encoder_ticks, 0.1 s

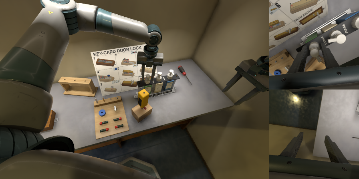R joints 89 55 -85 110 -89 94 -69, 569 -319 219, 0 0 -100, 84 55 0, 68. L joints 100 26 -109 99 97 -74 -98, 608 100 169, 0 0 -100, 19 -98 0, 43. Torso joints 763. Base. Camera 129 23 661, 59 20 -78, 31 -95 0
3063,2677,1079,3295,1033,3114,1262,68,3191,2341,803,3176,3152,1210,930,43,763,0,0,2048

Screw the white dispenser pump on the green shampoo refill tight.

3062,2677,1078,3296,1032,3114,1263,68,3246,2348,831,3182,3208,1163,921,59,763,0,0,2048
